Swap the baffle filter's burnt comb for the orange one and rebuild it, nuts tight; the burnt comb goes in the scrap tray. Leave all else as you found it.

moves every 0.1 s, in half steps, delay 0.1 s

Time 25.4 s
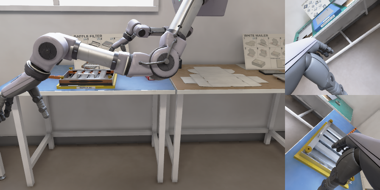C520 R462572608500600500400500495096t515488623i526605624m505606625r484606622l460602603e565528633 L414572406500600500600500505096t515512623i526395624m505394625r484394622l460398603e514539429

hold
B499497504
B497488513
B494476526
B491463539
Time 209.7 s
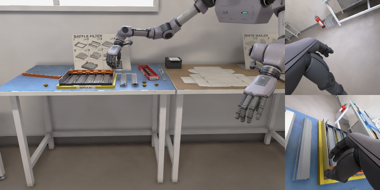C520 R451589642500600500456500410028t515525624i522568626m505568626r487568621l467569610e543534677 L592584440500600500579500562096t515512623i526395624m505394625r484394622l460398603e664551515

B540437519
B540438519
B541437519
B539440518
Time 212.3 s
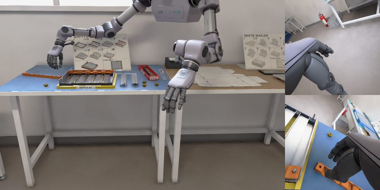C520 R359589635499600500472500404028t515525625i522568626m505568626r487568621l467569610e440534684 L531584458500600500567500574096t515512623i526395624m505394625r484394622l460398603e587551545

Rt500471500i503529500m500476466r502472472l504478487
Rt501468498i503529498m500482456r501475457l506469469
Rm500493470r500489459l504477459
Rt500489498m500500484r500499474l501491465
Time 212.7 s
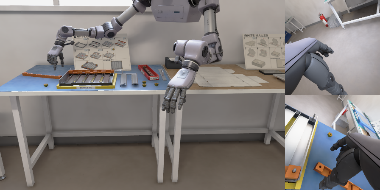C520 R359589635499600500472500404062t515495625i525600626m505543584r489539585l473541587e440534684 L531584458500600500567500574096t515512623i526395624m505394625r484394622l460398603e587551545

Rm500501494
Rr500500495
Rt500505501i500496501l500501498
R500508497t500509501i499491501
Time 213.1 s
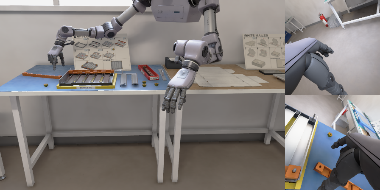C520 R359589635499600500472500404071t515488623i526604624m505544574r489540567l473537561e440534684 L531584458500600500567500574096t515512623i526395624m505394625r484394622l460398603e587551545

R501516496t500511501i499489501
R500526493t500511500i499489500
R499534492t500511500i499490500
R499532492t500511500i499489500
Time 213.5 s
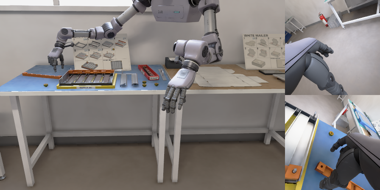C520 R359593634500600500472500404051t515502624i525591626m505544574r489540566l473538560e440535682 L531584458500600500567500574096t515512623i526395624m505394625r484394622l460398603e587551545

R499526494t500511500i499489500
R501516496t500511500i499489500
Rt500501500i500497500
Rt500507499i499493499m500500499r500500499l500500499
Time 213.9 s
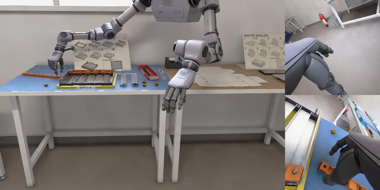C520 R359598632500600500472500404031t515515624i523577626m505544574r489540566l473538560e440535678 L531584458500600500567500574096t515512623i526395624m505394625r484394622l460398603e587551545

Rt500498500i500498500m500499500r500499500
R499500502t500502500i500496500
Rt500503500
hold
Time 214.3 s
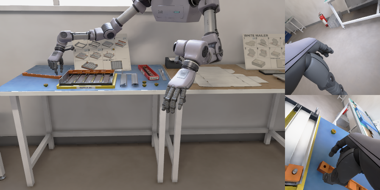C520 R359598632500600500472500404028t515516624i523574625m505543574r489540566l473538559e440535677 L531584458500600500567500574096t515512623i526395624m505394625r484394622l460398603e587551545

R500506500t500505499i500495499
R500518503t501514498i499485497m500500497r500500498l500500498
R500528503t500501500i500501500m500501500r500501500l500500501
R500530500l500500501
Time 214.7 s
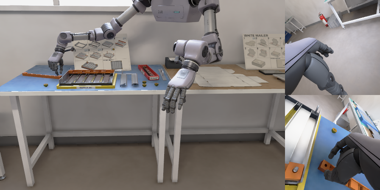C520 R358600633500600500472500404013t516526623i522564624m505543573r489540565l473538558e439535677 L531584458500600500567500574096t515512623i526395624m505394625r484394622l460398603e587551545

R501528498m500500502r500500501
R501520498
R500514500t500499501
hold
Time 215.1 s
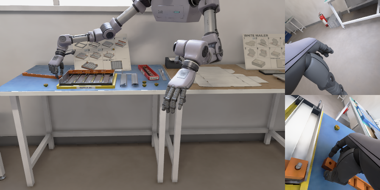C520 R359606633500600500472500404022t515521624i523573625m505543575r489540566l473538560e439535673 L531584458500600500567500574096t515512623i526395624m505394625r484394622l460398603e587551545

hold
hold
Rt500504500i500498501
Rt500506500i500496501
Rt500506500i500496500
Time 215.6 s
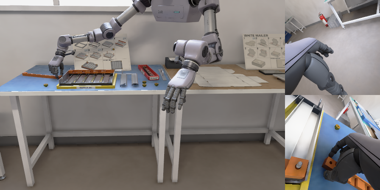C520 R359606633499600500472500404020t515522625i523572626m505543575r489540566l473538560e439535672 L531584458500600500567500574096t515512623i526395624m505394625r484394622l460398603e587551545

Rt500505500i500493500
Rt500505500i500493500
Rt500505500
Rt500499500i500493500
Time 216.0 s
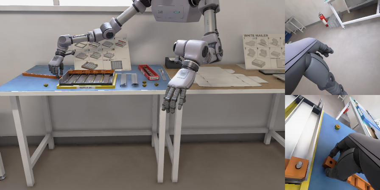C520 R359606633500600500472500404011t515528625i522565626m505543575r489540566l473538560e439535672 L531584458500600500567500574096t515512623i526395624m505394625r484394622l460398603e587551545

Rt500507498i499492498m500500499r500500499l500500499
Rt501514496i499486495m500500497r500500497l500500497
Rt502522493i499482492
R500500500501502498500m500500497r500500497
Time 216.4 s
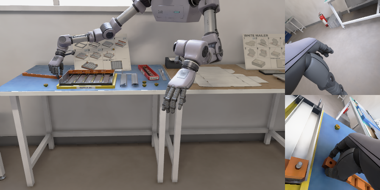C520 R359606633500600500472500404010t515528625i522562626m505543573r489540564l473538558e439535672 L531584458500600500567500574096t515512623i526395624m505394625r484394622l460398603e587551545

R498498499501506498500t502521493i498482493m500500497r500500497l500500498
R498498496500512500500m500500497r500500497l500500498
R499500494500516500500t503520494m500500497r500500497l500500498
R500500493500518500500i498481493m500500497r500501497l500500498
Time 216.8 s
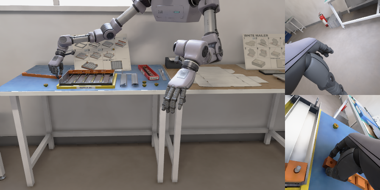C520 R358606632500600500466500406008t514530624i522562626m505543569r489540561l473538555e440536673 L531584458500600500567500574096t515512623i526395624m505394625r484394622l460398603e587551545

R499498492499520502500
R497500490499524502500m500500497r500501498l500501498
R499500492500526500500
R498500489500526500500t506519494m500500497r500501498l500501498
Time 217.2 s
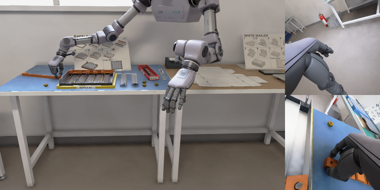C520 R358606631500600500451500413008t512530624i522562626m505544566r488541558l473539553e443540675 L532584458500600500567500574096t515512623i526395624m505394625r484394622l460398603e587551545

R497500490500528500500
R497500490500530500500
R497500490500530500500t508519494m500501499r500501499l500501499
R500500490500530500500
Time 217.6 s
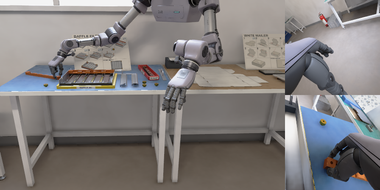C520 R358606629501600500434500425007t511530624i522562626m505544563r488542556l472539551e447543675 L531584458500600500567500574096t515512623i526395624m505394625r484394622l460398603e587551545

R498498489502530501500
R498500489502530501500t509519494i498481492m500501500
R498500489500530500500
R500500490500530500500
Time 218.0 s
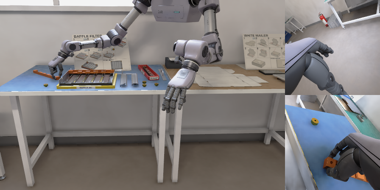C520 R357606626500600500420500441008t512530624i522562626m505545563r488543555l472540551e450546673 L531584458500600500567500574096t515512623i526395624m505394625r484394622l460398603e587551545

R499500492502528501500
R499502492502526501500
R497500490500524500500
R497498490500522500500
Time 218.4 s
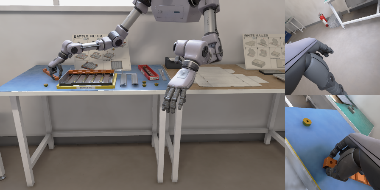C520 R357606624500600500409500458009t514530624i522562626m505545563r488543555l472540551e452548669 L531584458500600500567500574096t515512623i526395624m505394625r484394622l460398603e587551545

R498498493499522502500
R499500494500518500500
R501502496500516500500
R499500494502512501500
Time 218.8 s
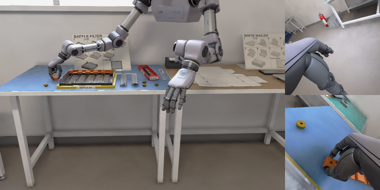C520 R357606623500600499404500471009t514530624i522562626m505545563r488543555l472540551e453549665 L532584458500600500567500574096t515512623i526395624m505394625r484394622l460398603e587551545

hold
hold
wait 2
Rt508520494
R502500501
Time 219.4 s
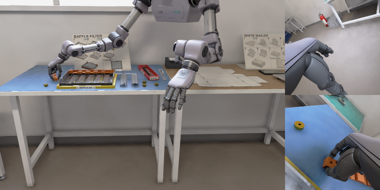C520 R357606622500600500403500475009t514530624i522562626m505545563r488543555l472540551e454549663 L531584458500600500567500574096t515512623i526395624m505394625r484394622l460398603e587551545

hold
hold
hold
Rt503510498i499490497
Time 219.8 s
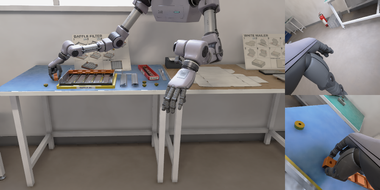C520 R357606623500600500403500475009t515529624i522562626m505545563r488543555l472540551e454549664 L531584458500600500567500574096t515512623i526395624m505394625r484394622l460398603e587551545

Rt499500500i500499500
Ri500501500
Rt500500499
Rt501500500i500501500
Rt501499500
Rt501495500i501505500m500500501r500500501
Rt501492500i501508500m500499505r500498505l500499504
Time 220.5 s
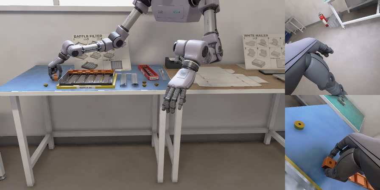C520 R357606623500600500403500475013t515527625i522565626m505545563r488543555l472540551e454549664 L531584458500600500567500574096t515512623i526395624m505394625r484394622l460398603e587551545

Rt500494500m500500506r500497506
Rm500500506r500498507l500499504
Rm500500505r500499506l500499504
Rm500499505r500500504l500499504
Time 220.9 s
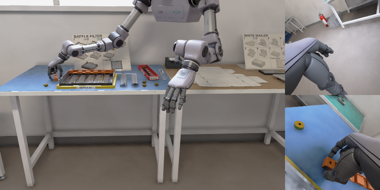C520 R357606623500600500403500475023t515520625i523572626m505545569r489540562l473539555e454549664 L531584458500600500567500574096t515512623i526395624m505394625r484394622l460398603e587551545

Rl500499504
Rm500499502
R500496500
R500488500
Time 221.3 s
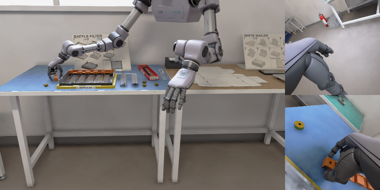C520 R357606623500600500403500475023t515520625i523573626m505544574r489540565l473538559e454549664 L531584458500600500567500574096t515512623i526395624m505394625r484394622l460398603e587551545

R500476500
R502466501
R500464500r500500501
R499468502
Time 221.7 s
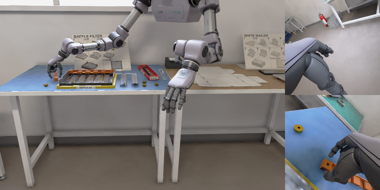C520 R357601623499600500403500475023t515520625i523573626m505543574r489540565l473538560e454549665 L531584458500600500567500574096t515512623i526395624m505394625r484394622l460398603e587551545

R499478502
R500490500
hold
hold
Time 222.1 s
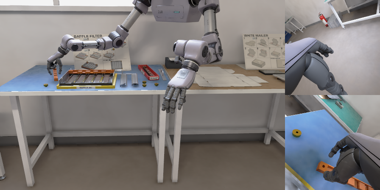C520 R357596623500600500403500475023t515520625i523573626m505543574r489540566l473538560e453549667 L531584458500600500567500574096t515512623i526395624m505394625r484394622l460398603e587551545

hold
Rt500499500i500502500m500500501
Rt500493501i501510501m500501512r500499505l500499501
Rt500481501i502521501m500510532r500501525l501498514
Rt500473499i502524499m500538546r499528550l499510538
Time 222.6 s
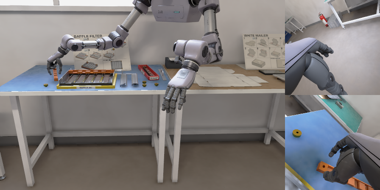C520 R357596623500600500403500475026t515518625i523576626m505543577r489540568l473537560e453549667 L531584458500600500567500574096t515512623i526395624m505394625r484394622l460398603e587551545

Rt500475497i502522497m500559537r496554548l492543546
Rm500545518r495562527l487563528
Rm500525502r497536506l490549507
Rm500511500r499516499l495525495
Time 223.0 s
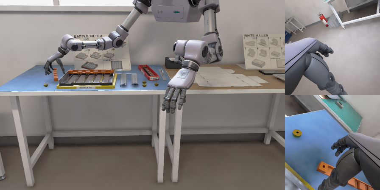C520 R357596623500600500403500475095t515490623i526604625m505595626r486587623l466575610e453549667 L531584458500600500567500574096t515512623i526395624m505394625r484394622l460398603e587551545

Rm500507500r499507499l498509496
R499500502t500507502i500495501m500497500r500500499l500499500
R494500511500498500500t500511502i499492501m500490500r501494500l501495502
R489502524500496500500t500513501i499489501m500489500r501490500l502493503
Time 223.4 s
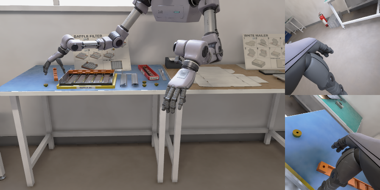C520 R357596623500600500403500475096t515489623i526604625m505604626r484604622l461600605e453549667 L531584458500600500567500574096t515512623i526395624m505394625r484394622l460398603e587551545

R482502541500494500500t500512500i499490500m500490500r501490500
R474502558500492500500t500510500i499490500m500490500r501489500l501495502
R468502569500488500500t500510500i499490500m500489500r501489500l502493502
R464504578498486499500t500510500i499489500m500489500r501489500l502491502
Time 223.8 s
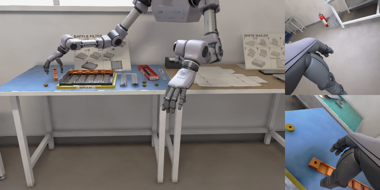C520 R353597631500600500404500471071t515505624i524590626m505590626r485591622l462592608e451547672 L531584458500600500567500574096t515512623i526395624m505394625r484394622l460398603e587551545

R465504576498486499500t500511500i499489500m500489500r501489500l502490501
R469502564500488500500t500510500i499489500m500489500r501489500l502490500
R478502546t500508500i500495500m500495500r500495500l502490500
R487500530500496500500t500502500i500495500m500495500r500495500l501496500
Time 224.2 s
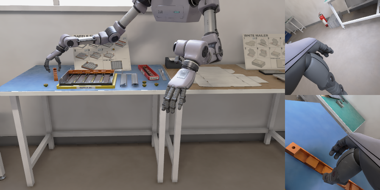C520 R346598646500600500408500461044t515517625i523576626m505576626r487576622l465580610e445541681 L531584458500600500567500574096t515512623i526395624m505394625r484394622l460398603e587551545

R495500516t500503500l501496500
R497500508t500503499i500496499m500497499
Rt500501500i500499500m500499500l500499500
Rt500501500l500499500
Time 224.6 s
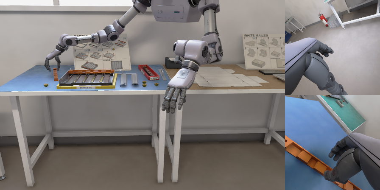C520 R345598650500600500409500460034t515522624i523571625m505571625r487572622l466573609e444539683 L531584458500600500567500574096t515512623i526395624m505394625r484394622l460398603e587551545

R501502498
R504512498
R507522498500502500500
R506530499
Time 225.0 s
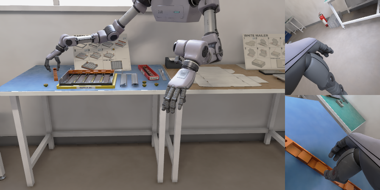C520 R345599650500600500409500460034t515523624i523571626m505571626r487571622l467572609e444539682 L531584458500600500567500574096t515512623i526395624m505394625r484394622l460398603e587551545

R503534500
R500528500
R498520499
hold
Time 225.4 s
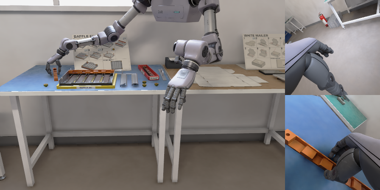C520 R346605650501600500408500460033t515523624i523571626m505571626r487571622l467572609e445541679 L531584458500600500567500574096t515512623i526395624m505394625r484394622l460398603e587551545

R500504500
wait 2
Rt500502500i500497500m500498500r500498500l500498500
Rt500505500i499494500m500494500r500494500l501495500
hold
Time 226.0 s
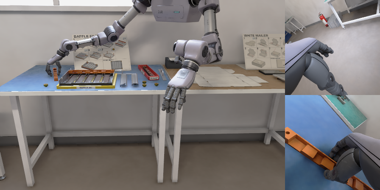C520 R345606650500600500408500460033t515523624i523571626m505571626r487571622l467572609e444541679 L531584458500600500567500574096t515512623i526395624m505394625r484394622l460398603e587551545

Rt499500500i499493500m500494500r501494500l501495500
Rt500498500i499493500m500494500r501494500l501495500
Ri499493500m500494500r501494500l501495500
Ri499492499m500494500r501494500l501495500
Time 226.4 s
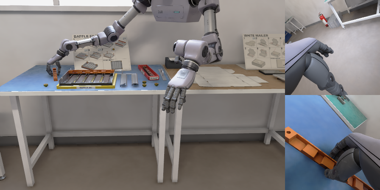C520 R345606650500600500408500460024t515525625i522564626m505563626r488563622l468566609e444541679 L531584458500600500567500574096t515512623i526395624m505394625r484394622l460398603e587551545

Ri499492499m500500499r501494500l501495500
Rt500504499i500496499m500498499r501493500l501494500
Rt501514497i500494498m500497498r500496499l501493500
Rt502524494i499490496m500494498r500496498
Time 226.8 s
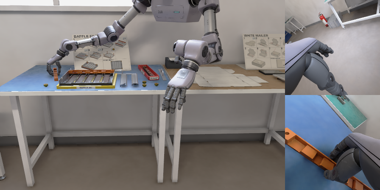C520 R345606650500600500408500460022t515522625i521559626m505560625r488557623l469559610e444541679 L531584458500600500567500574096t515512623i526395624m505394625r484394622l460398603e587551545

Rt503529491i499487495m500493498r500494498
Rr500495498
Rt503529490i499486494m500493497l500497499
Rt503528491r500494497
R500500500i499486495
Rl499500500
Rm500493497r500495498l500502500
Ri499488496l499504500
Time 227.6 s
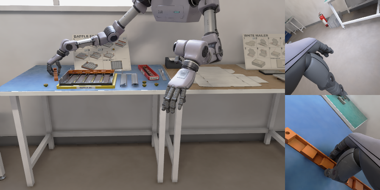C520 R345606650500600500408500460018t515525625i521558626m505558625r488557622l471553609e444541679 L531584458500600500567500574096t515512623i526395624m505394625r484394622l460398603e587551545

Rl499504500
Rl500501499
Rl500498499
hold
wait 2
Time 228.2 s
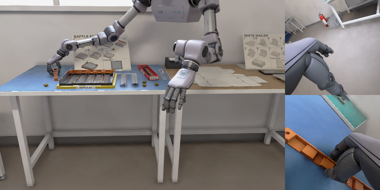C520 R345606650500600500408500460018t515525625i521558626m505558625r488557622l470554608e444541679 L531584458500600500567500574096t515512623i526395624m505394625r484394622l460398603e587551545

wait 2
R500490500
R500476500
R500454500500498500500
R504438495500494500500
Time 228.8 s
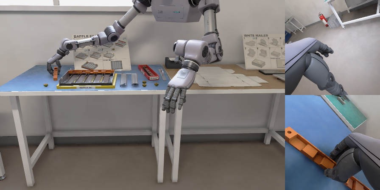C520 R346604650500600500408500460018t516525624i521559626m505558625r488557622l470554608e445541680 L532584458500600500567500574096t515512623i526395624m505394625r484394622l460398603e587551545

R523426480500484500500
R546428459500474500500
R565444444500466500500
R578464433498462499500
